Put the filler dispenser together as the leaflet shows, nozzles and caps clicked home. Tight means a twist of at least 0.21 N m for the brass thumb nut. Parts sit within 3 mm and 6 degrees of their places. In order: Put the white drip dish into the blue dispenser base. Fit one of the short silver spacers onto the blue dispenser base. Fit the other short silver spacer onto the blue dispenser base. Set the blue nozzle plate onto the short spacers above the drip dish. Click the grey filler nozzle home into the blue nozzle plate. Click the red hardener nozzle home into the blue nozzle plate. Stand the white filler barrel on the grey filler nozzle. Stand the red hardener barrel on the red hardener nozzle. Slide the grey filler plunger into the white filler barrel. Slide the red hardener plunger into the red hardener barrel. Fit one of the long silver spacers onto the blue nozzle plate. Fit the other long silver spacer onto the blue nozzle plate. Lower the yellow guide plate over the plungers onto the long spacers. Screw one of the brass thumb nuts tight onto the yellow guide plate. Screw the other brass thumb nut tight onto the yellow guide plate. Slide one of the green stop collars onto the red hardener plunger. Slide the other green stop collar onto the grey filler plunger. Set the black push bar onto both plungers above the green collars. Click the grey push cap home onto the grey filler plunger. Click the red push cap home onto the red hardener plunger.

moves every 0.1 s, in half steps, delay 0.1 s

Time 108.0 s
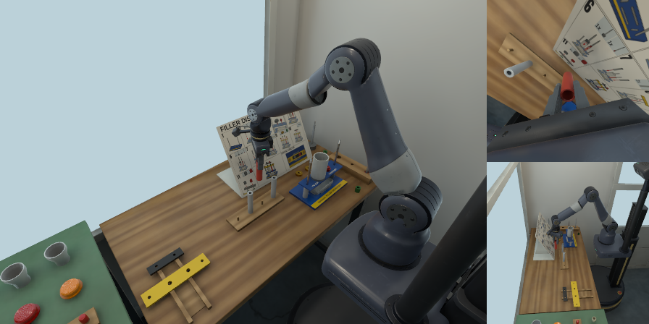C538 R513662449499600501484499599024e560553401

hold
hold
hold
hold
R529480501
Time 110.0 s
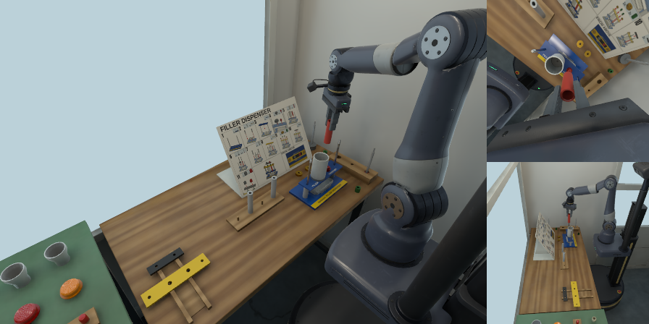C538 R576627456499600501484499599024e598536381

R523598502
R509596502
R503582500
R501560498
R500532500
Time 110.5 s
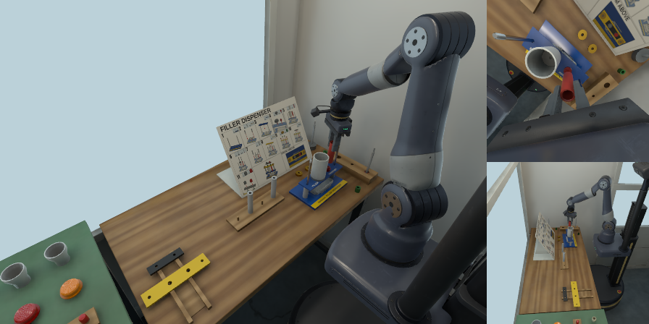C538 R581652457500600501484499599024e596540393

R500510500
hold
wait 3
R498500499
R497500498
R498500499
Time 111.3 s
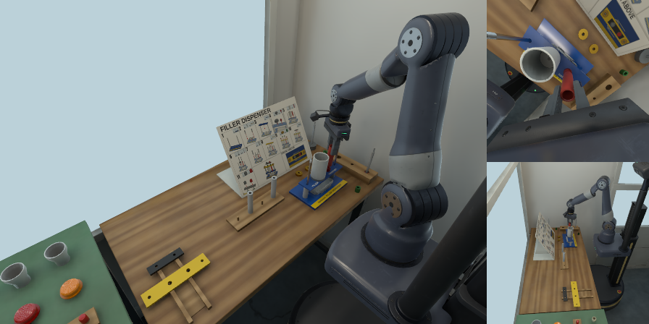C538 R580653457500600501484499599024e595540394

hold
hold
R500508500500498500500
R500516500
R500518500
